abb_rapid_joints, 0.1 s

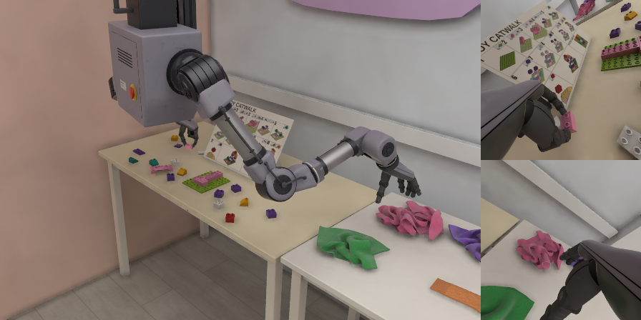R joints 23 23 87 24 -73 -1, 592 -424 195, 0 0 -100, 100 0 0, 96, tips 15 -12 123, 26 105 124, 5 106 125, -16 106 122, -40 102 103. L joints -6 55 69 94 -52 -67, 375 593 52, 0 0 -100, -85 53 0, 14, tips 13 -25 124, 22 -64 125, 5 -44 63, -12 -42 56, -27 -39 52. Torso joints 528. Base. Camera -504 -1319 910, 47 78 -41, 86 -51 1
T_ROB_R: MoveAbsJ [22.7,23.4,87.4,23.6,-73.3,-1.1], vmax, fine, tool0;
T_ROB_R: g_MoveTo 96.0;
T_ROB_R: Set_thumb [15.0,-12.0,123.1];
T_ROB_R: Set_index [25.9,105.4,124.4];
T_ROB_R: Set_middle [5.0,106.3,125.3];
T_ROB_R: Set_ring [-16.1,106.2,121.7];
T_ROB_R: Set_little [-39.7,102.0,103.2];
T_ROB_L: MoveAbsJ [-5.6,54.5,69.2,93.8,-52.5,-66.9], vmax, fine, tool0;
T_ROB_L: g_MoveTo 13.8;
T_ROB_L: Set_thumb [12.6,-25.4,123.9];
T_ROB_L: Set_index [22.0,-64.0,125.1];
T_ROB_L: Set_middle [5.0,-44.5,63.4];
T_ROB_L: Set_ring [-11.7,-41.9,56.4];
T_ROB_L: Set_little [-27.5,-39.0,51.6];
Set_torso [527.6];
Set_base [0.0,0.0,0.0];

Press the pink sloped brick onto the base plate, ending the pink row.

T_ROB_R: MoveAbsJ [22.8,23.8,87.1,24.0,-73.2,-1.3], vmax, fine, tool0;
T_ROB_L: MoveAbsJ [-5.9,54.2,69.7,93.5,-52.2,-66.5], vmax, fine, tool0;
T_ROB_L: g_MoveTo 0.0;
T_ROB_L: Set_thumb [20.8,-60.8,109.6];
T_ROB_L: Set_index [19.1,-31.1,108.9];
T_ROB_L: Set_middle [5.0,-44.7,63.3];
T_ROB_L: Set_ring [-11.6,-42.5,55.8];
T_ROB_L: Set_little [-27.5,-39.9,50.8];
Set_base [2.0,-15.6,2.0];
